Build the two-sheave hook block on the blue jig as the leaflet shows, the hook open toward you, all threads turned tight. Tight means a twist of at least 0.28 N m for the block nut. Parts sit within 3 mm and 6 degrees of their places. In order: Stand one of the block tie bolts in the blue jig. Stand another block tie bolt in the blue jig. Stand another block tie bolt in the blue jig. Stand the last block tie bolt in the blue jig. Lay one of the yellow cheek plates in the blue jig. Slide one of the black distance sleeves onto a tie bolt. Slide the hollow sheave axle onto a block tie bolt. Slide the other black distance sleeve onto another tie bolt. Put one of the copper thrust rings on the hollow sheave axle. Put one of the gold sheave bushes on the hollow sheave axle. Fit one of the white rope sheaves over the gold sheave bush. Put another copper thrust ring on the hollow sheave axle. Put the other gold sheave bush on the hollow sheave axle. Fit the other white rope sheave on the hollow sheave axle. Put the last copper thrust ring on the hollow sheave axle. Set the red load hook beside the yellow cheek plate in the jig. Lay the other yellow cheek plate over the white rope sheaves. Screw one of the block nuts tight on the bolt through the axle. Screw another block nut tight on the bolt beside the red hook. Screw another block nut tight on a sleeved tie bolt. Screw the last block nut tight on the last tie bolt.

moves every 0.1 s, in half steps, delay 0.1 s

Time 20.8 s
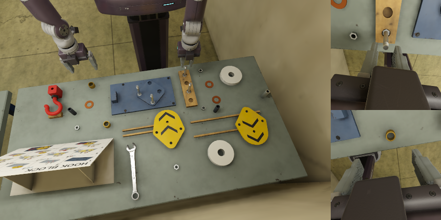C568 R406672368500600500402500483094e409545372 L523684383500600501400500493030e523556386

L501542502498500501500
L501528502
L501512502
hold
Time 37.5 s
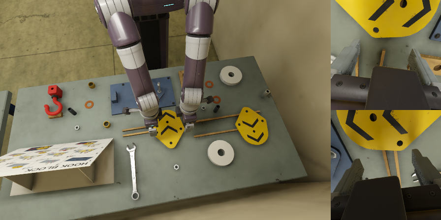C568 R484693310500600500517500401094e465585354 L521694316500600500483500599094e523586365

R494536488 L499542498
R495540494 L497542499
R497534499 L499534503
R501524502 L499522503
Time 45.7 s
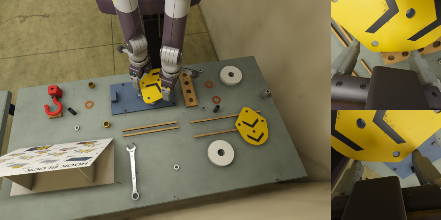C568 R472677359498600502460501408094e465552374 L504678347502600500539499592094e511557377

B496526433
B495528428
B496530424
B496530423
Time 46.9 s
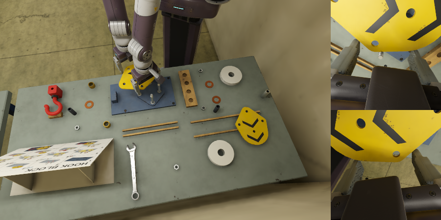C568 R457677377499600503419501441094e458552393 L479678350501600500580499560094e500557373

R506492486
hold
hold
hold
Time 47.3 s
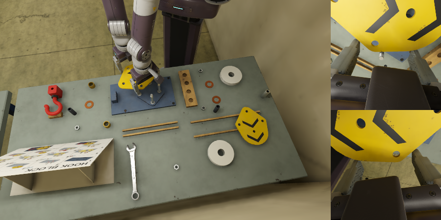C568 R457677377499600503419501441094e458552393 L479678350501600500580499560094e500557373

R519494484495504498500 L500496504502504504500
R529494483495510498500 L504498498502510504500
R542496481494516496500 L510498493502518504500
R554496477492522497500 L516500487502524504500
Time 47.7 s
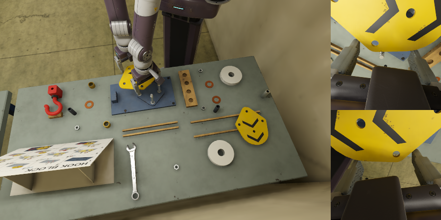C568 R459677377499600503417501444094e460552393 L480678349501600499583499556094e500558372

R563496475493528499500 L521500485503528501500
R568496475495530498500 L526502485503530501500
R565498474493528499500 L525502487503530501500
R557496476492526497500 L521502492503526501500
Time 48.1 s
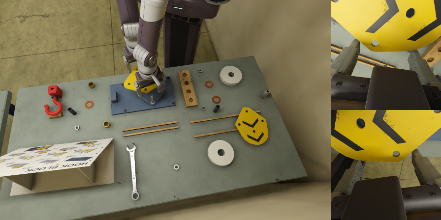C568 R472678375499600503406500465094e471554392 L485679344500600499593500536094e504558368

R547494478492520497500 L516500496504520500500
R537494479494516496500 L513500500504516500500
R527494482494510496500 L509500504503510501500
R519494484495508498500 L506500508502508499500
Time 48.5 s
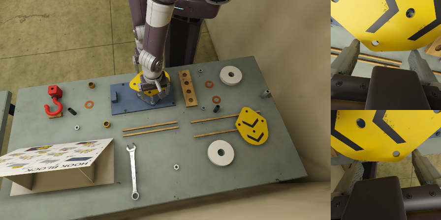C568 R480679373499600503402500479094e476555393 L488679340500600499598500521094e506559366

R512492485
hold
L502496513
hold
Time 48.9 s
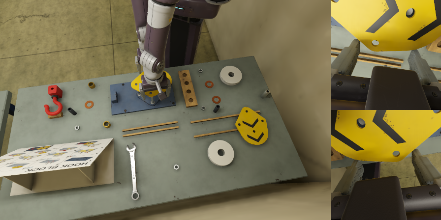C568 R481679373499600503402500482094e477555393 L489679340500600498598500519094e507559366

R504494487 L502498513
R507502487 L505506513504500500500
R510508488 L505514513
R510508488 L505514513
R506504486493500499500 L502510513
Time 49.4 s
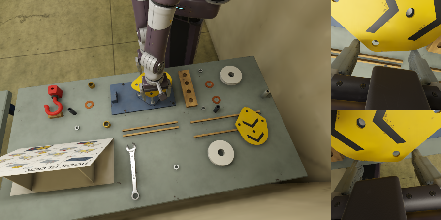C568 R482681373499600503402500482094e477558392 L489682340500600499598500519094e507561365

R504502487 L500508513
R503502487 L500506513
L500502513
R504494487
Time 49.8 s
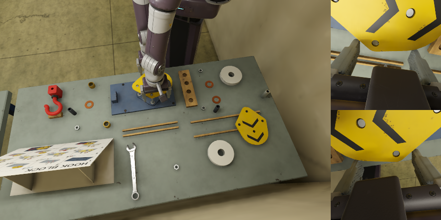C568 R482683373499600503402500482094e478559391 L489683340500600499598500518094e506562364

L502498513
hold
R504494487 L502500513
R504504487 L500510513
R504518487 L500524513
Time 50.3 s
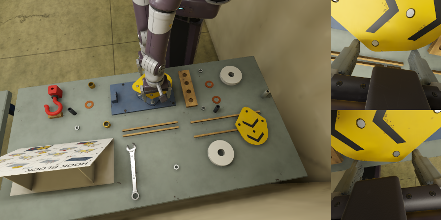C568 R482684373499600503402500482094e478560391 L489685340500600499598500518094e506563364

R504528487 L501534511
R504532487 L502538513
R504534487 L502538513
R504534487 L500538513
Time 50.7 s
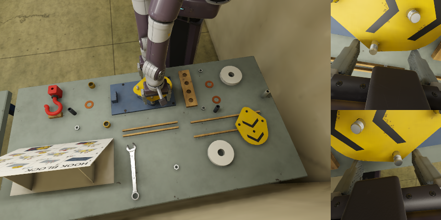C568 R482692373499600503402500482094e478567388 L489693340500600499598500518094e505570362

R504532487 L500538513
R504530487 L502536513
R504522487 L502528513
R504514487 L502520513
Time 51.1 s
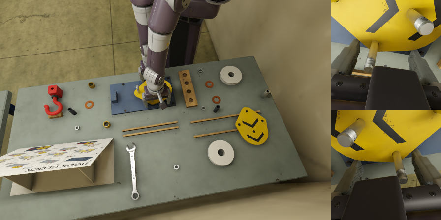C568 R482700373499600503402500482094e479573387 L489700340500600499598500518094e504576361

hold
hold
R504494487
hold
R505492488 L501498511
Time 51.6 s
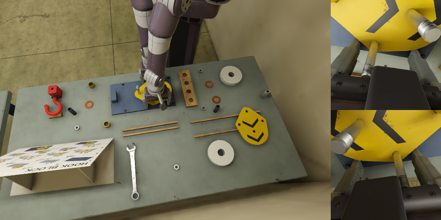C568 R482701373499600503402500482094e479576386 L489702340500600499598500518094e504579361

R503492496 L504496503
R500486504495500498500 L504492496
R499472507 L504474494
R495462507 L501454497
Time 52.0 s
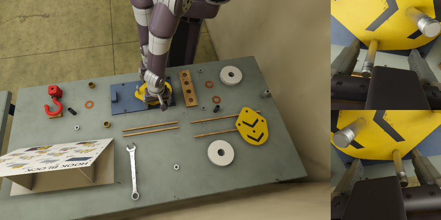C568 R482700373500600501402500482094e479575387 L490701339500600500598500519094e504579360

R478462509500504500500 L503428501500498500500
R454472516500510500500 L506412504500492500500
R433484523500516500500 L527416509500472500500
R418492528500518500500 L550430515502448499500
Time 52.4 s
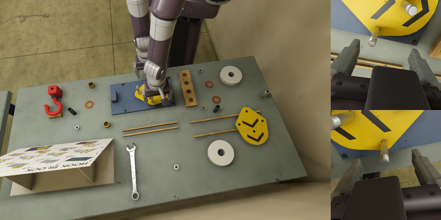C568 R476693375500600500401500487094e475568388 L491686339499600499597501523094e507566362

R406494532500520500500e420494509 L568456519502430499500e523464506
R399496535500522500500e412496520 L578478521502420499500e545466495
R398494534500522500500 L581488522502418499500e549478495
R399494535500522500500e411496532 L581490522502418499500e528490497
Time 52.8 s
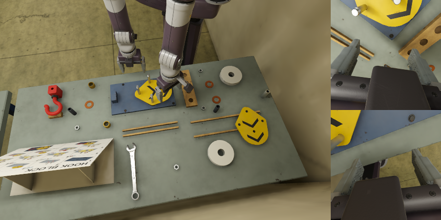C568 R455692382500600500400500502094e458566390 L505678343499600500573501568094e515555364

R400494533500522500500e412498538 L582492524502418499500
R397494532500522500500e412498538 L583490523500416500500
R398494529500522500500e415498541 L582490521500418500500
R395494528500524500500 L581492522502418499500e557488502
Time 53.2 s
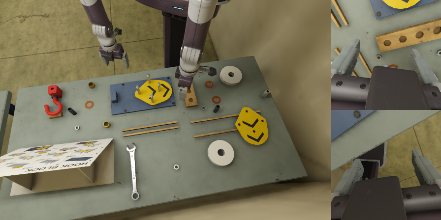C568 R431691390500600500402500520094e434565397 L524675348499600500514500599094e529550362

R397494527500524500500e431504559 L582492524502418499500e532498502
R396492530500522500500 L584492525502416499500
R396492530500522500500 L583490523500418500500
R396494533501522502500 L582490521500418500500
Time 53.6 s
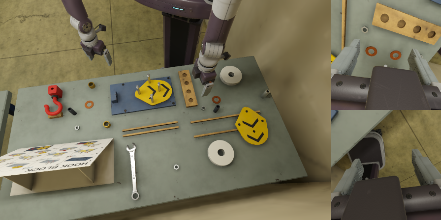C568 R412690395501600500406501534094e423565406 L539674351500600500462500593094e538548362

R396496533501522502500 L576492522500422500500
R396496533501522502500 L572494522500428500500
R396494533501522502500 L560496521500440500500
R396494533501522502500 L550498519502452499500
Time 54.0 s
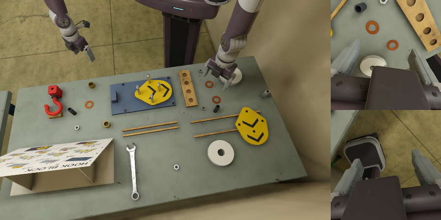C568 R387689403501600499414501550094e407567418 L555672355499600500417499556094e554545367

R402496532501522502500 L534500514501466497500
R409496528501520502500 L523502511499476498500
R422496524501518502500 L513502507
R439496522501514502500 L504500504500496500500
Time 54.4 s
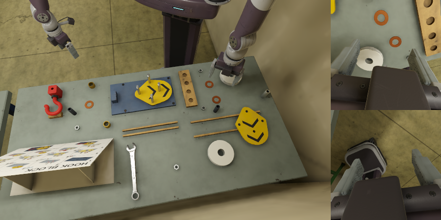C568 R370689408501600499421501561094e400570423 L560672357500600500408500539094e558545366

R459496516501510502500 L502500504
R471496510
R487498505501502502500
R496498502
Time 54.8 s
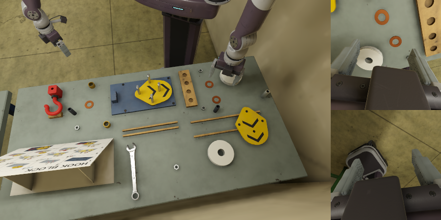C568 R362688411501600500425501566094e396572427 L560672357500600500408500539094e559545366

hold
hold
hold
B501498507
B503495520
